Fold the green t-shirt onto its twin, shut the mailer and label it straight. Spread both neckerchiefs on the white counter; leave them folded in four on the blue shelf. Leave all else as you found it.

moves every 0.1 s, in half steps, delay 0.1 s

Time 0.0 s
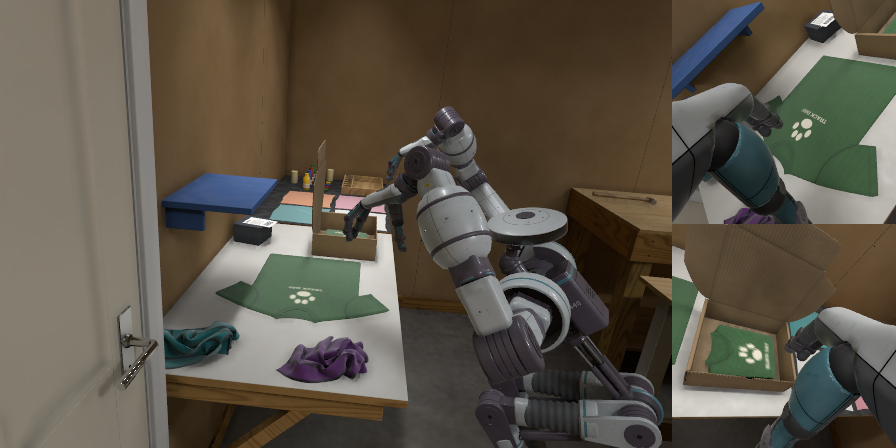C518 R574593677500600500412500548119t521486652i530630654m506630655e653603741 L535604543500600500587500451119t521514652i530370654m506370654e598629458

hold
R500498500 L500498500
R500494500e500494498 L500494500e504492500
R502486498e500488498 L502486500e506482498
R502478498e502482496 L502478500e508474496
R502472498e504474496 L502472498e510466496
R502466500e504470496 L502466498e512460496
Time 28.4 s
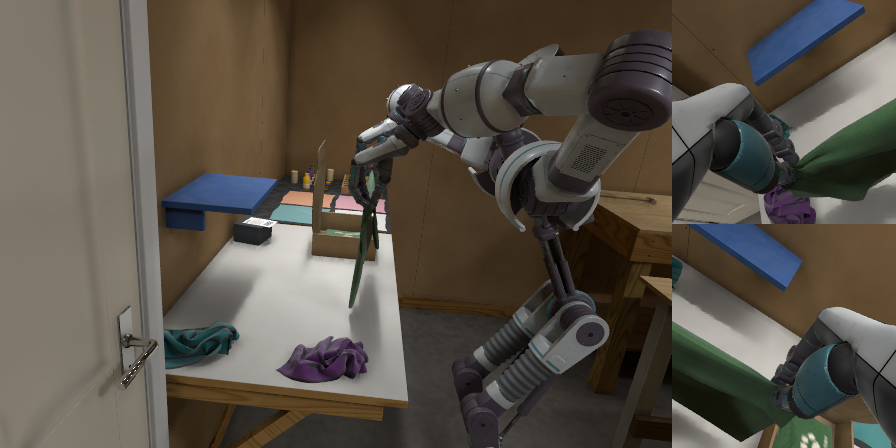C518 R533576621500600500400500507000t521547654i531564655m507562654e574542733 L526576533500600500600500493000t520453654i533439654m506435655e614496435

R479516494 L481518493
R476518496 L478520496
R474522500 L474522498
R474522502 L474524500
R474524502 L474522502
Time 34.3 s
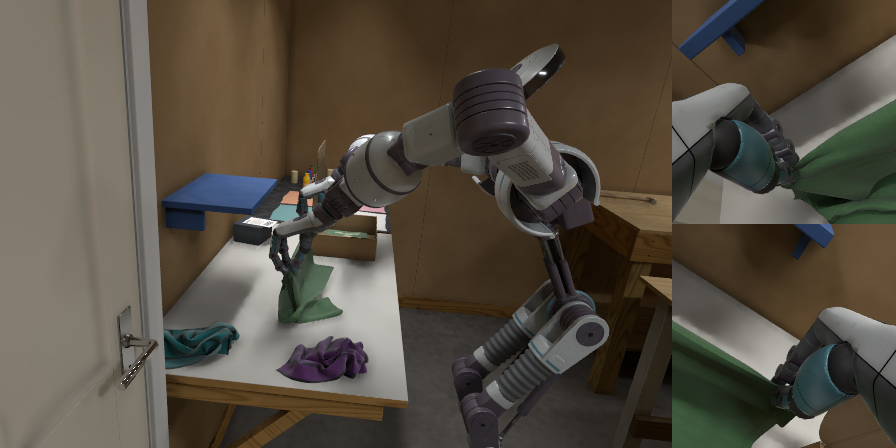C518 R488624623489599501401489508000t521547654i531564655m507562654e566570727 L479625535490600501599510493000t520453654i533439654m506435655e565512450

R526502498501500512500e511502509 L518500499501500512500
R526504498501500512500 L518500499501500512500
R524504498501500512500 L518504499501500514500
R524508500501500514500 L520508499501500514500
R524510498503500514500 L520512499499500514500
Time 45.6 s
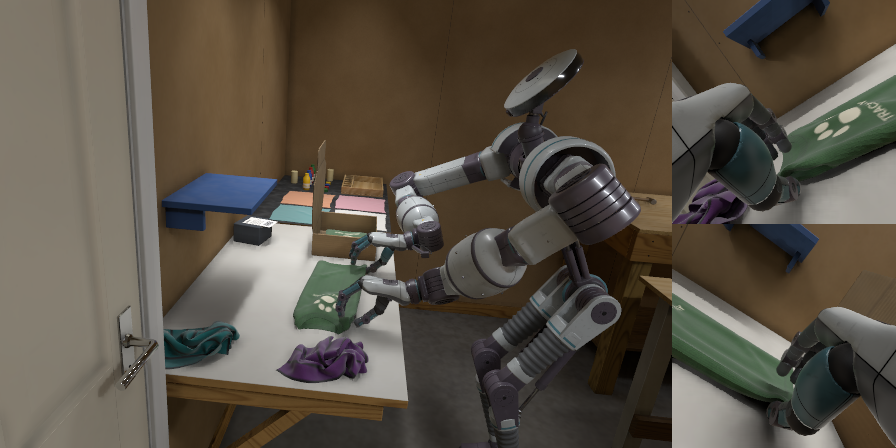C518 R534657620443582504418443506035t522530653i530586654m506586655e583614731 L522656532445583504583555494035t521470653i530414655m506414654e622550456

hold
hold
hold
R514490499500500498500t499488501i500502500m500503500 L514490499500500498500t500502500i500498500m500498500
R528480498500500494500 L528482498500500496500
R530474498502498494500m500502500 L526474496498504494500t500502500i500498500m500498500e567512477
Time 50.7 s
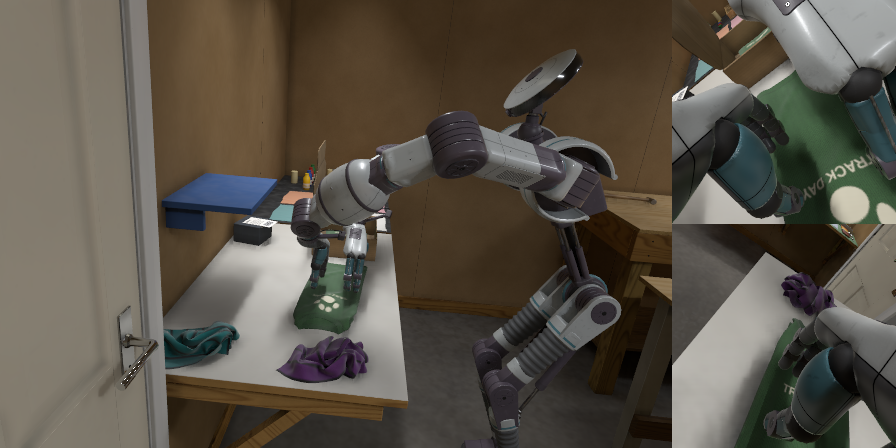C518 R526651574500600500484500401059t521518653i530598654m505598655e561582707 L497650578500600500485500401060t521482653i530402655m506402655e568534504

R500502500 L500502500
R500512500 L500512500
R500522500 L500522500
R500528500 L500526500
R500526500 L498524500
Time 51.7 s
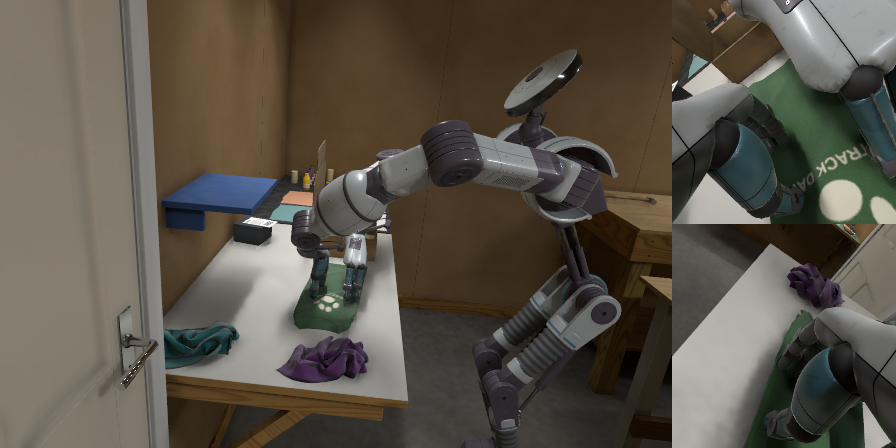C518 R526659574500600500484500401059t521518653i530598654m505598655e562587706 L498659578500600500484500401060t521482653i530402655m506402655e566539505

R500508500i500501500
R498510500
hold
Lt501500500
Rt500499501i500501501
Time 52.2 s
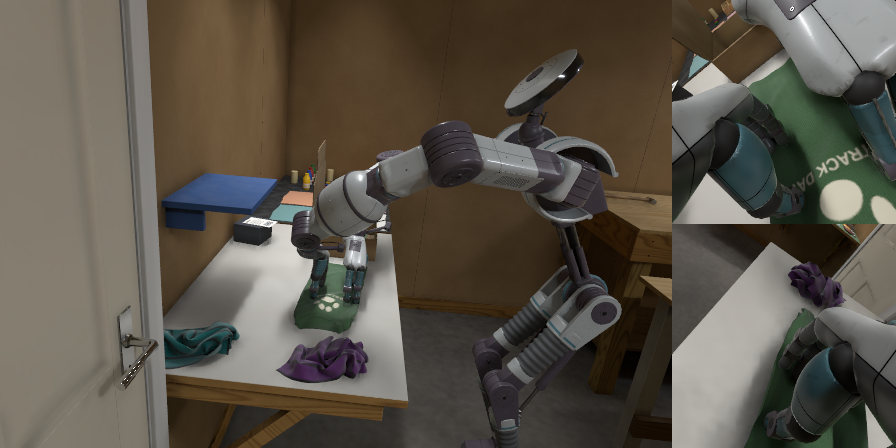C518 R526660574500600500484500401060t521518653i530598655m505598654e562588706 L498659579499600501484500401060t521483653i530402655m506402654e566540505

R498508500
Rt501499500m501501500
hold
Ri500502500
Lt501499500i500500499
hold
Rt500501500i500498500m500499500 Lt500498500i500502500m500502500
Rt500505500i500495500m500495500 Lt500495500i500505501m500505500
Ri500495500
Ri500494500m500496500 L500510498t500495500i500505500m500505500
Rt500504500i500494499m499496500 Lt500495500i500506500m500505500
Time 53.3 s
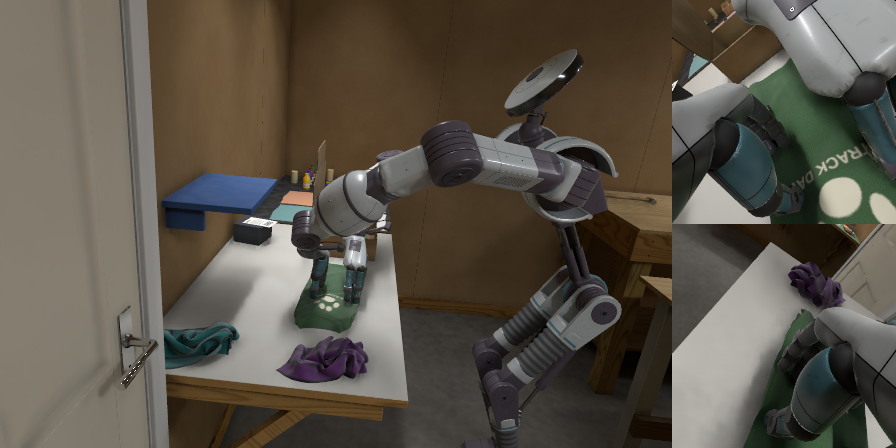C518 R526660574500600500484500401053t522521653i530594655m506594654e562588706 L498659579499600500484500401053t521480653i530406655m506406654e566539505

Rt500504500i500494499m499496500 Lm500505500
Rt500504500i500495500m500496500 L500508498t500495500i500505500m500505500
Rt500504500i500496500m500496500 Lt500495500i500506500m500505500
Rt500505500i500496500m500496500 L500510498t500495500i500506500m500505500
Rt500505500i500495500m500496501 Lt500495500i500506500m500505500
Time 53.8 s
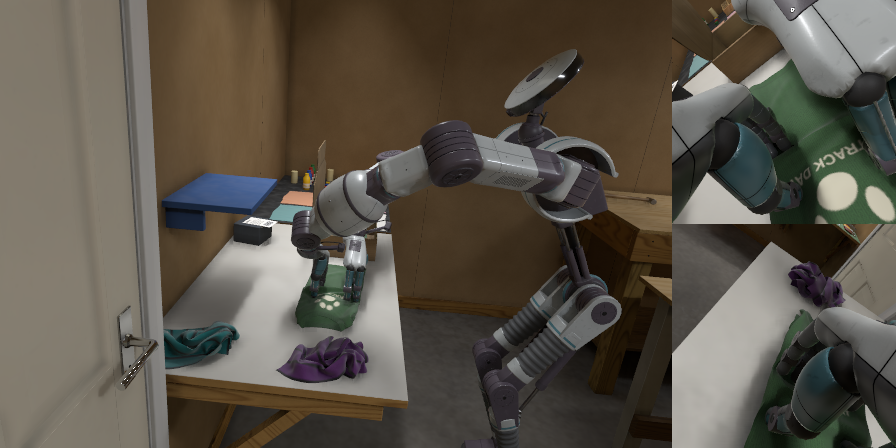C518 R526660574500600500484500401043t521524653i530587654m506588654e562588706 L498659579499600500484500401041t521475654i530413655m506414654e566539505

Rt500505500m500496501 Lt500494500i500506500m500505500
Rt500505500i500496500m500496500 Lt500494500i500506500m500505500
Rt500505500i500495500m500495500 L500508498t500494500i500506500m500505500
Rt500505500i500495500m500495500 Lt500494500i500506500m500505500
Rt500506500i500495500m500495500 L500510498t500493500i500506500m500505500
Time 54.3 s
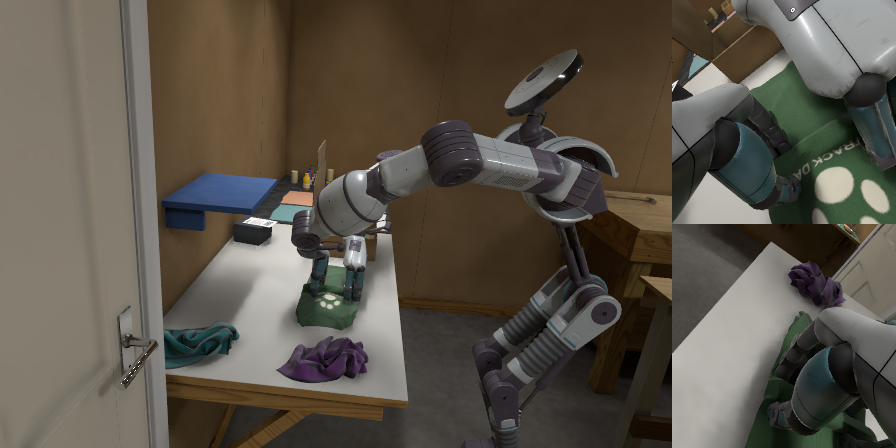C518 R526660574500600500484500401031t521529653i530580655m506581654e562588706 L498659579499600500484500401027t521469654i530421655m506422654e566539505

Rt500506500i500495500m500495500 Lt500493499i500507499m500505500
Rt500506500i500495500m500495500 Lt500493499i500507499m500505500
Rt500506500i500495500m500495500 Lt501494500i500506500m500505500
Rt500507500i500495500m500495500 Li500505500m500505500
Rt500507500i500494500m500495500 Lt500494500i500505500m500505500
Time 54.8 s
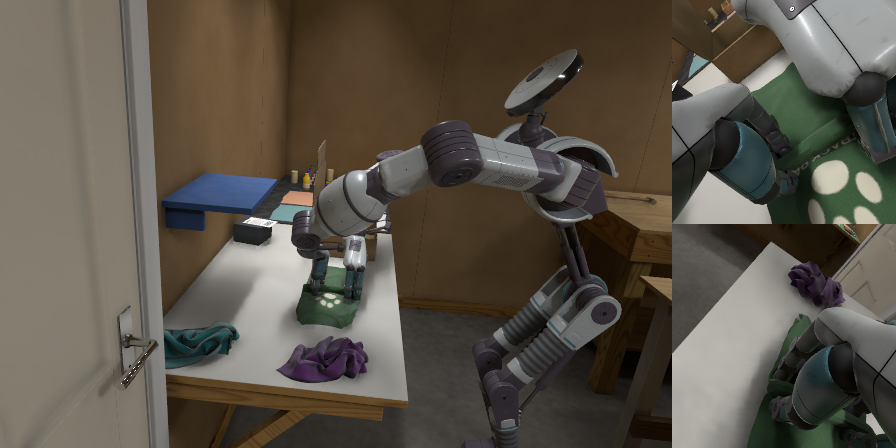C518 R526660574500600500484500401017t521536654i530573655m506574654e562588706 L498659579499600500484500401011t521461654i530430655m506429655e566539505

Rt501508499i500494500m500495500 Lt500492500i500507500m500505500
Rt501508499i500494500m500495500 Lt500497499i500507499m500506500
Rt501503499i500493499m500494499 L500510498i500507498m500506499
Rm500494499 Lt500493498m500502499
Ri500498499m500494499 Lt502480495i500509497m500504497
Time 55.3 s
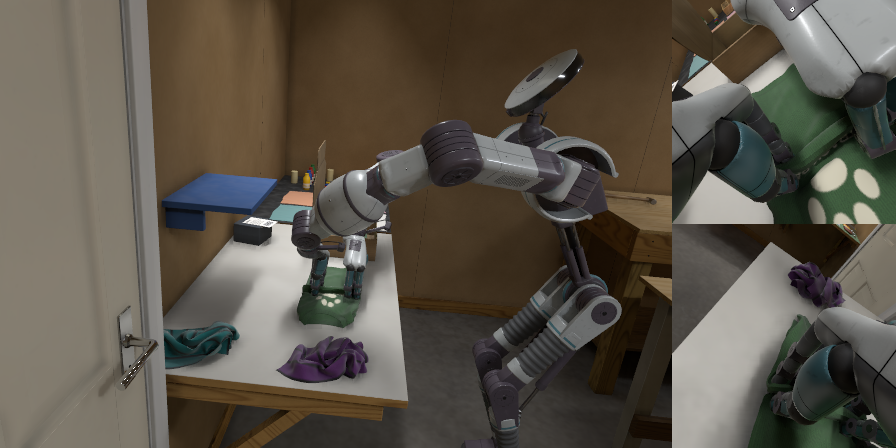C518 R526660574500600500484500401007t521540654i530566655m505568655e562588706 L498659579499600500484500401005t521463654i530438654m506435655e566539506

Rm500494499 Lt503469491i499515494m501507496
Rt501510498i500495498m501498499 Lt504462487i498520491m501510495
R500508502t502521494i499487495m501495497 Lt504463486
Rt503531489i499481492m501492495
Rt504532488i499479492m501490495
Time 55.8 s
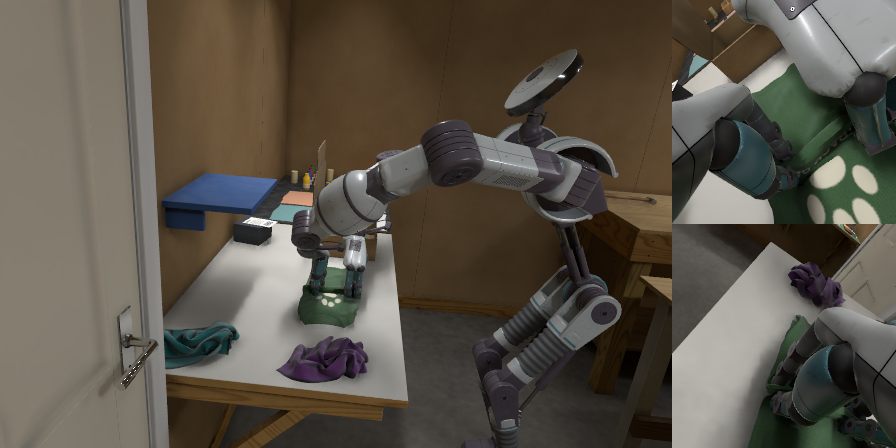C518 R526660574500600500484500401004t521541654i530565655m506565655e562588706 L497659579499600500484500401002t522459654i532437655m506435655e566539506

Rt504532488i499480491 L502508498
Ri500480491
Ri504480491m500490495
R498510500
L500510500
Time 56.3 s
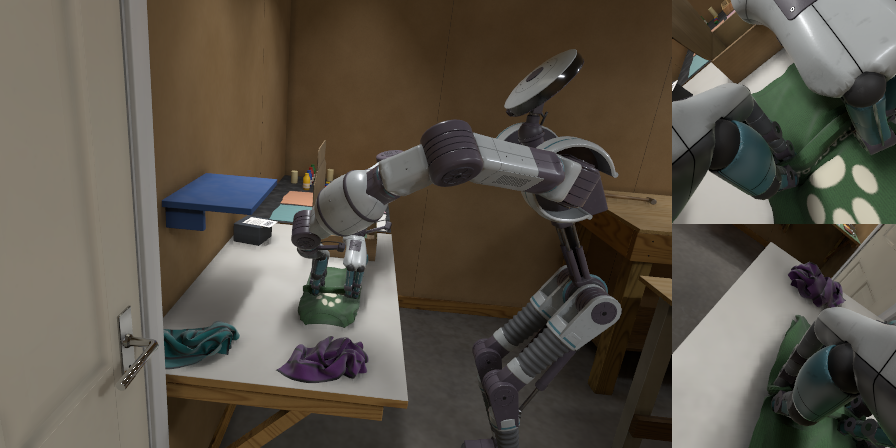C518 R526660574500600500484500401003t520541654i525564654m506565654e562588706 L498659579499600500484500401002t522459654i533437655m506435655e566539505

R498508502t505533487
hold
hold
hold
hold
L500508498
hold
hold
hold
L502510498
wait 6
L500508500
hold
L500510498
hold
hold
R498502500500498500500 L500504498
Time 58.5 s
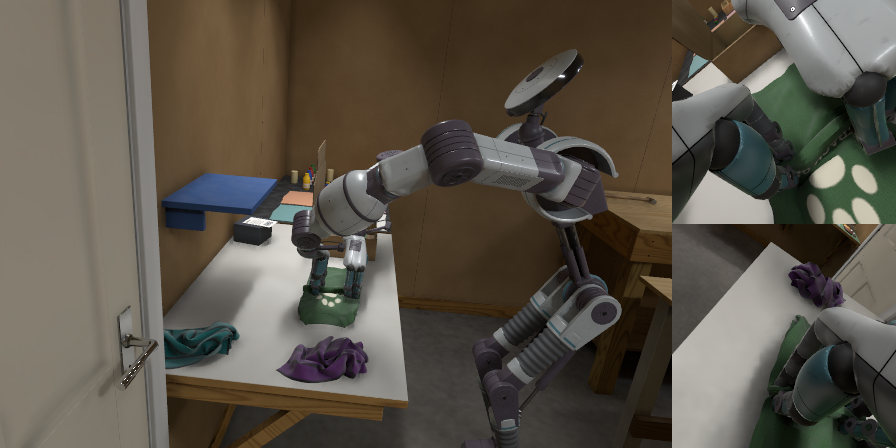C518 R526660574500600500484500401003t519541653i525564654m505564654e562588706 L498659579499600500484500401002t522459654i533437655m506435655e566539506

R498496500 L500498498
R500490500 L500490498
R502482500 L502482500
R502472502 L502472500e511494485
R502468502 L502468500500498500500e511500481
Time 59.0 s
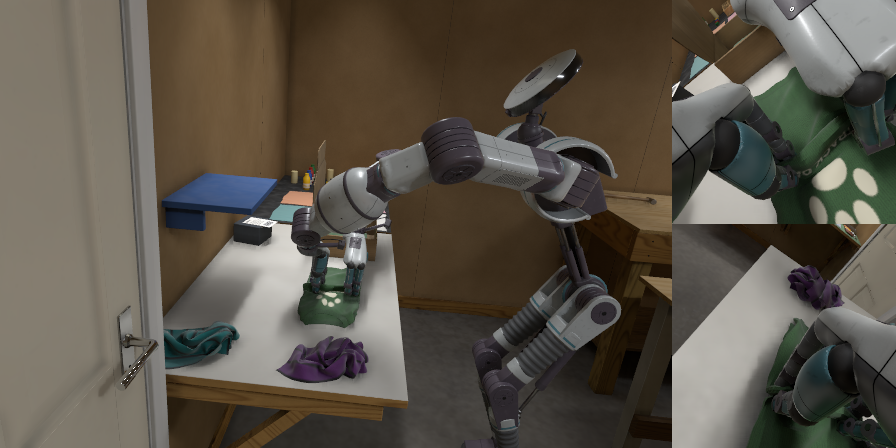C518 R526657574500600500485500401003t519541653i525564654m505564654e562587706 L498656579500600500484500401002t522459654i533437655m506435655e566537505

R502466500500498500500 L500466498e513494483
R502464500 L500464500
R502460502e496474502 L502460500500500498500
R500450502 L498450500
R502450502500498500500 L500450500500498498500
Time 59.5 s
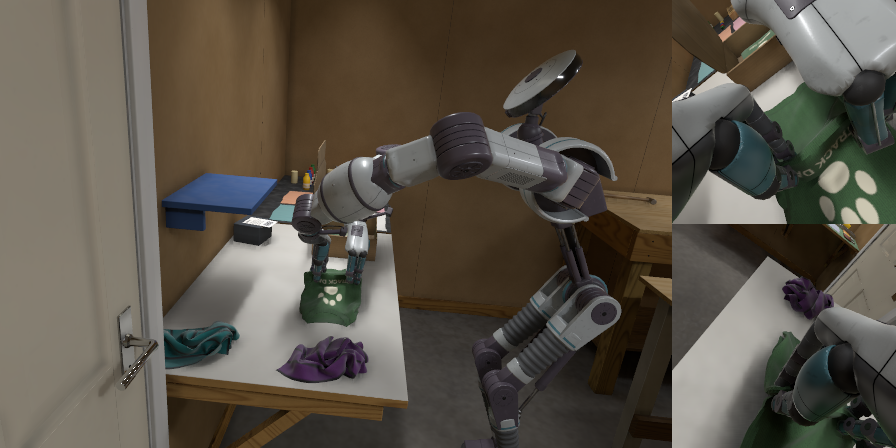C518 R526647574500600500486500401003t519541653i525564654m505564654e561582708 L498646578500600500485500401002t522459654i533437655m506435655e570534501

R504456502 L504456498
R502450500 L500452500500498500500
R502452502500498498500 L500452500
R502450502500498500500e498470502 L502452500
R502452504e498466502 L502450500500498500500e515478491
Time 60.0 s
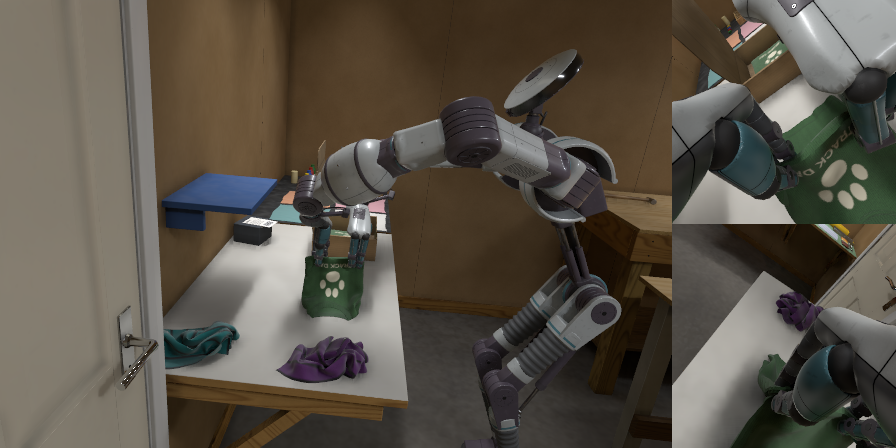C518 R527634574500600500487500401003t519541653i525564654m505564654e560576709 L498633578500600500487500401002t522459654i533437655m506435655e573526501

R502450502500498502500e498468502 L502450500500498502500
R504452502500498502500 L502452500500498502500
R504450502500498502500 L502450502500498502500
R504452504502498502500 L502450502500498502500
R502450506502498504500 L502450502500500504500
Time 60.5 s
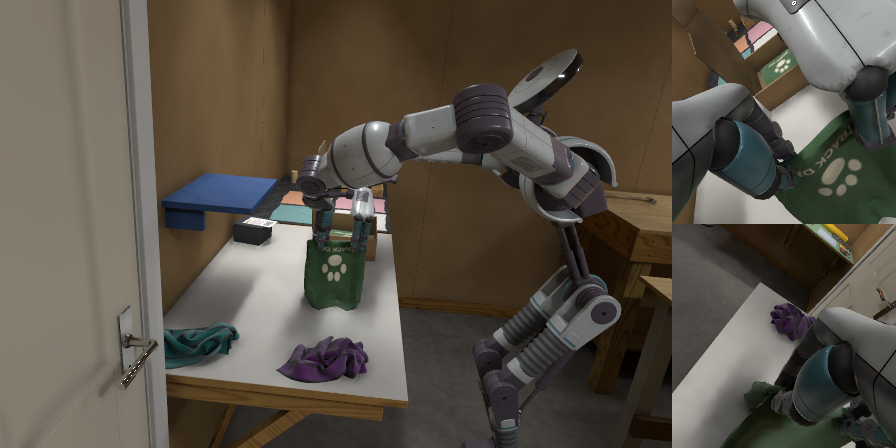C518 R528621575498600500489500401003t519541653i525564654m505564654e560568710 L499620578498600500489500401002t522459654i533437655m506435655e577519499

R502450504500498504500e500468506 L502450502500500504500
R504450504e503468510 L502450502
R504450506500498502500 L502450504502498502500
R502448506500498504500 L502448504502498504500
R504452506 L502452504500498504500
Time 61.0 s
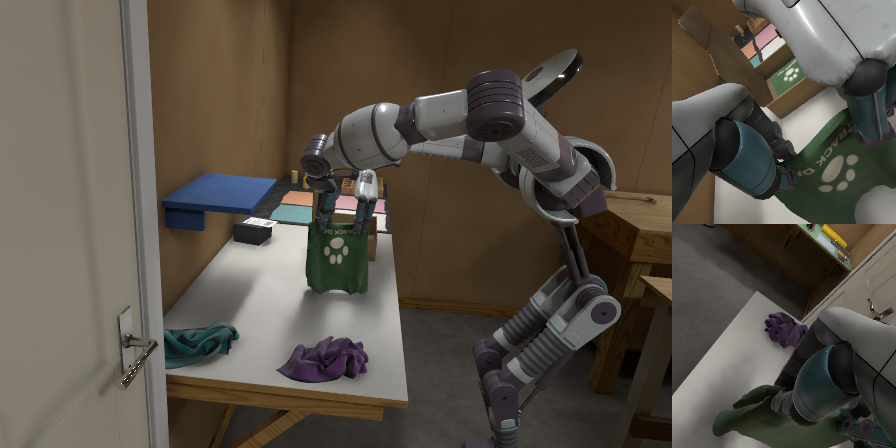C518 R528608576495600500491500400003t519541653i525564654m505564654e560560711 L499607579495600501490501400002t522459654i533437655m506435655e582512497

R504450506500498502500i503479491 L502450504
R504450506500498504500e502470502 L502448506500498502500
R502452506t505533488e504464506 L502452504500498502500
R504456506500498502500e504470506 L502456504500500504500
R502460506502498502500e502478500 L502462504
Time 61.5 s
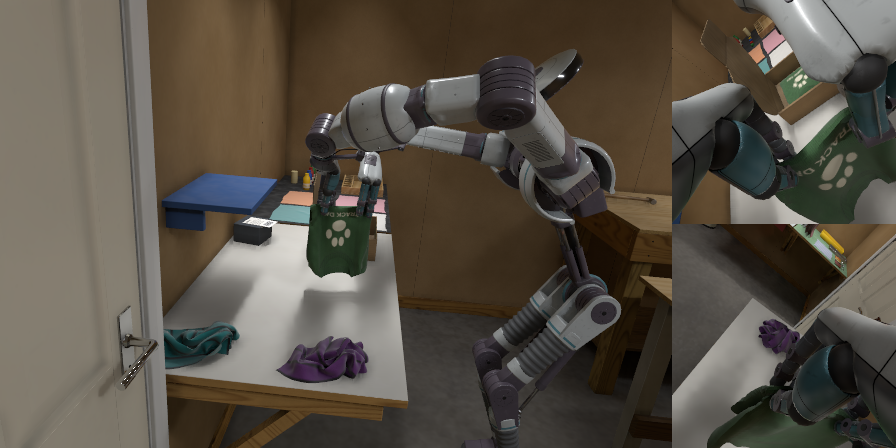C518 R529595578492600500492500400003t522541654i532563655m505565654e561553712 L500594580492600501492500400002t522459654i533437655m506435655e587505497

R502466504m501489495e502484502 L502468504500498502500
R502472502500500502500e502484502 L500472502
R502476504 L500474502
R502480504t503534487i496479491 L500480502500500502500
R502482502500500502500 L500482502
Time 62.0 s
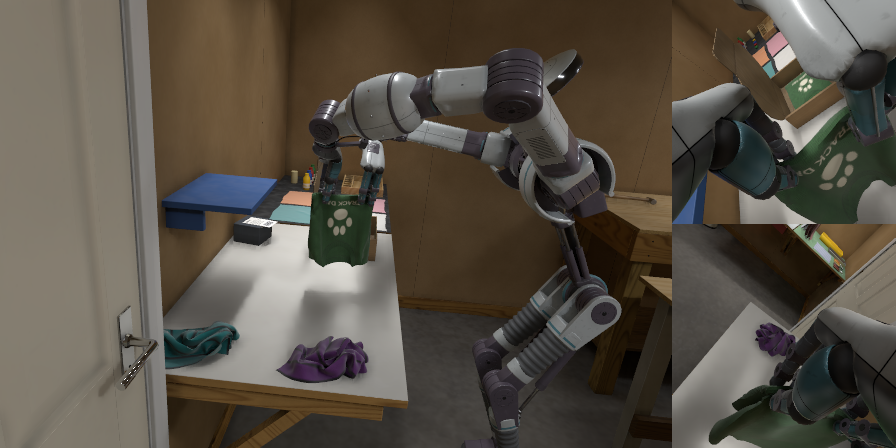C518 R530587579490600501493500400002t522541654i532563655m505565655e562548713 L501586581491600501493500400002t522459654i533437655m506435655e590502497

hold
R500496500m502488494
hold
L498500500
hold
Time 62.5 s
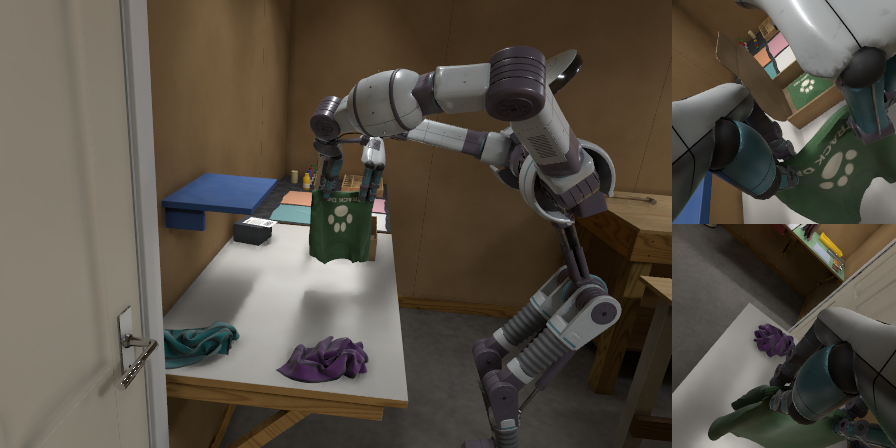C518 R530585579489599501493500400002t521541654i532563655m505564655e562547713 L501584581490599501493500400002t522459654i533437655m506435655e591501497

hold
hold
hold
hold
hold
